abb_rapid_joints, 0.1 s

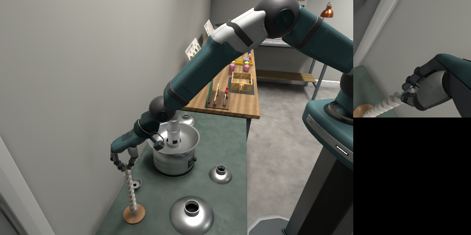R joints 5 53 84 2 0, 747 -42 261, 6 -1 -100, 99 -8 6, 4, tips 16 37 124, 24 55 125, 6 56 125. Torso joints 763. Base. Camera 653 494 785, -11 -83 -55, -99 14 -1
MoveAbsJ [4.7,53.4,84.2,1.7,-0.1], vmax, fine, tool0;
g_MoveTo 3.6;
Set_thumb [15.6,36.8,124.2];
Set_index [24.3,54.6,125.1];
Set_middle [5.9,56.3,125.5];
Set_torso [762.8];
Set_base [0.0,0.0,0.0];

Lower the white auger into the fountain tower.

MoveAbsJ [4.8,50.7,84.2,5.0,-0.1], vmax, fine, tool0;
g_MoveTo 0.0;
Set_thumb [16.5,47.6,121.1];
Set_index [23.1,50.1,123.5];
Set_middle [5.7,50.8,123.2];
Set_base [0.1,0.0,0.0];
